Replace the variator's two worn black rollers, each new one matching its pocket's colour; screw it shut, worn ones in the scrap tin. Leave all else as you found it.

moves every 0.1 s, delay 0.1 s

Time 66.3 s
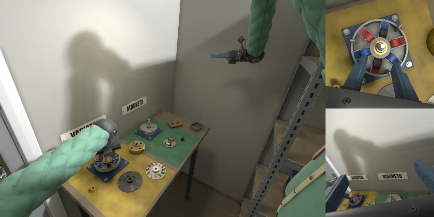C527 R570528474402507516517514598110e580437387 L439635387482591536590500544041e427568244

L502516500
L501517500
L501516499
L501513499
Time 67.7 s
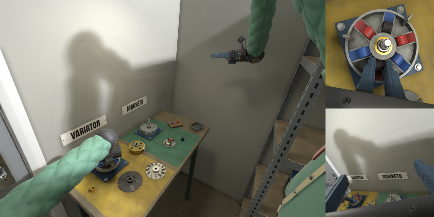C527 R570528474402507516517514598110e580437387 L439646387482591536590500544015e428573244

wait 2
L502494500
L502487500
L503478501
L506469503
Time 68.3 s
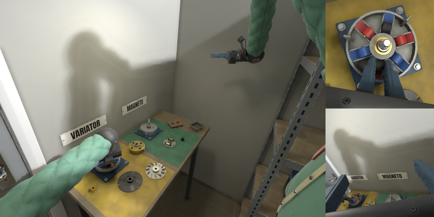C527 R570528474402507516517514598110e580437387 L439644387482591536590500544014e428572244

L513466509
L523467518500499500500
L534475526e499496538
L543482533501498500500e501499548
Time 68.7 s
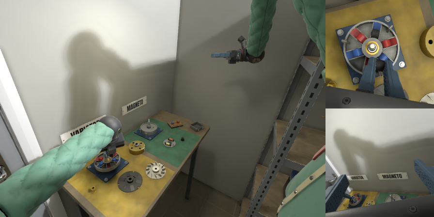C527 R571528474402507516517514598110e580437387 L444631391482591536589500545014e427569248

L549487538501498501500
L551493539501498501500
L551497539501498501500
L553500540501497500500
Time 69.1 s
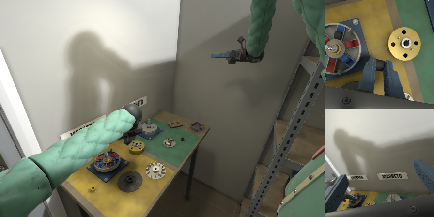C527 R570529475402507516517514598110e580437386 L462626406480591537588500547014e428569268

L551501539501497500500
L553501540501498501500
L552501540501498501500
L551501539501498501500
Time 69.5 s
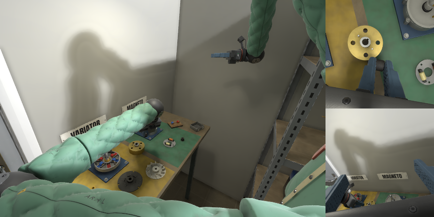C527 R570528474402507516517514598110e580437386 L483627423478590537586500550014e434573293

L551501539501497500500
L551501539501497500500
L550501538501498501500
L550501538501498501500
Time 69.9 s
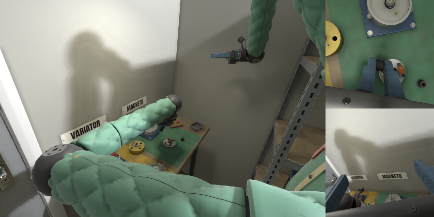C527 R571529475402507516517514598110e580437386 L504628441476590537584500554014e445577317

L550501538501498500500
L550501538502498500500
L549501537502498501500
L550500537501497501500
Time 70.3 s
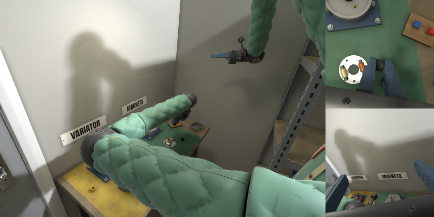C527 R571529475402507516517514598110e580437386 L528630460474589537582500557014e465579344

L551500539
L549501538502498500500
L548503536502498500500
L543506532502498500500
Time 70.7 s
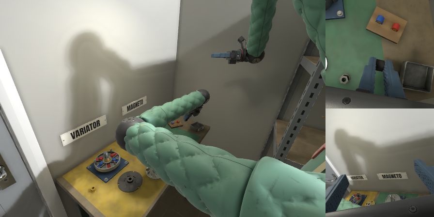C527 R571529475402507516517514598110e579437386 L548631477472589537580500560014e486580361

L536509527e544502526
L529512522501499500500
L522512516
L515511510
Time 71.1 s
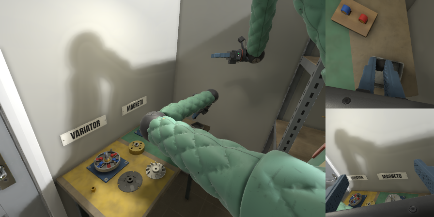C527 R571529475402507516517514598110e579437385 L562635487471588537579500561014e498580369

L509507505
L503502501
hold
hold
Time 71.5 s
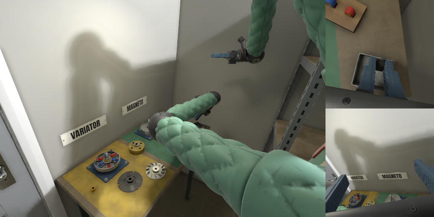C527 R571529475402507516517514598110e579437385 L566639491471588537579500561014e504582371

hold
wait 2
L499497497
hold
hold
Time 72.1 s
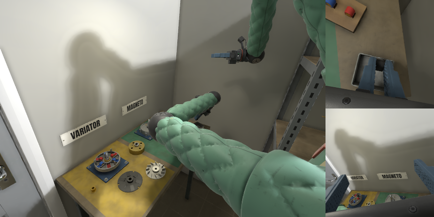C527 R571529475402507516517514598110e579437385 L566639491471588537579500561014e504582371

hold
hold
L501505497500501500500
L503513496500502500500
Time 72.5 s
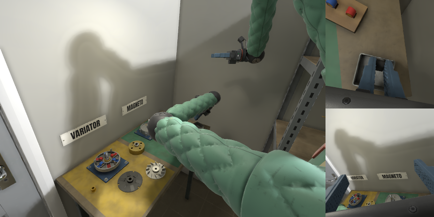C527 R571529475402507516517514598110e579437385 L566639490471588537579500561014e503582371

L503520496500502500500
L502522497
L501521497
L500515498
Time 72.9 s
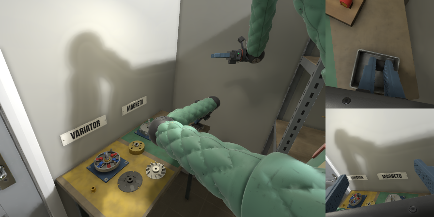C527 R571529475402507516517514598110e579437385 L567648489472588538580500559014e504586370

L500510498
L501507498
hold
L500500499
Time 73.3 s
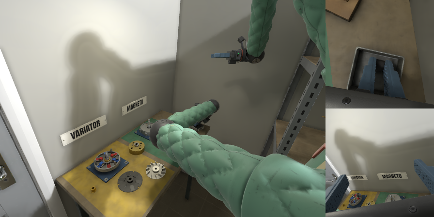C527 R571529475402507516517514598110e579437385 L567653489472588538580500559014e505589369

hold
hold
L500498498500500500516
hold
hold
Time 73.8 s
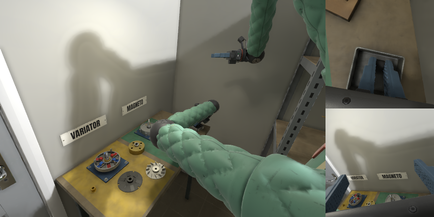C527 R571529475402507516517514598110e579437385 L567653489472588538580500559022e505589369

hold
L500497499
L500490499
L500482499
